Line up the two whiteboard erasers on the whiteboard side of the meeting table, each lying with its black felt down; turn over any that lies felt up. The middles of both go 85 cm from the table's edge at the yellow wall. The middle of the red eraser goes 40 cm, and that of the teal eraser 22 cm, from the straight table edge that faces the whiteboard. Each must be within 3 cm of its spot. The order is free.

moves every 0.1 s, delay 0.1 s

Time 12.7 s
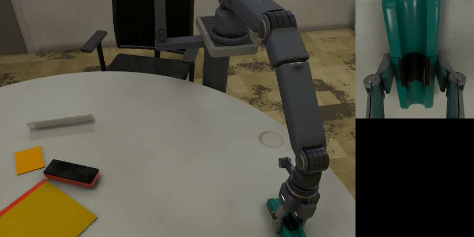C542 R570684363500600500599500517050e558585423

hold
R500501500500500500519
hold
hold
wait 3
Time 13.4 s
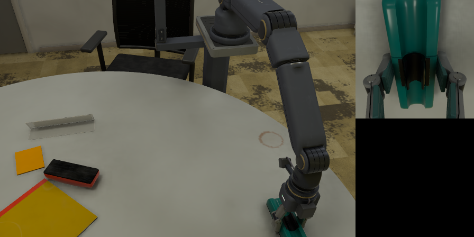C542 R570684363500600500599500517052e558585423

hold
hold
hold
hold
R498486501500499500519
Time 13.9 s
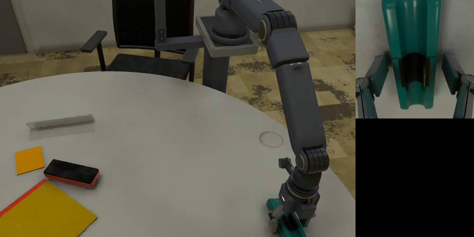C542 R570684363500600500599500517069e558585423

R494472502501498501500
R481467505503496503500
R467470510505493505500
R454478513507489506500
